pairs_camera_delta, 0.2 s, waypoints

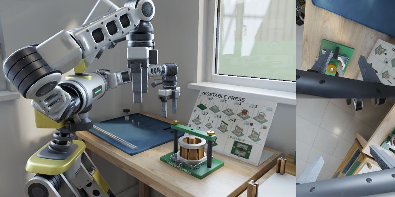R -19 -14 652, 1 97 22, 11 -22 97, 110. L 103 68 1186, 2 97 22, 68 -18 71, 64. Base. Camera 535, -2 -97 -22

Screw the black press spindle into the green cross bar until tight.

R: position x=+0 y=+0 z=+0 rotation rx=-0.1 ry=+0.0 rz=+0.0 | L: position x=-20 y=-8 z=+46 rotation rx=-0.2 ry=-13.3 rz=-2.5 | base forward=+0 left=+0 turn_left=+0.0
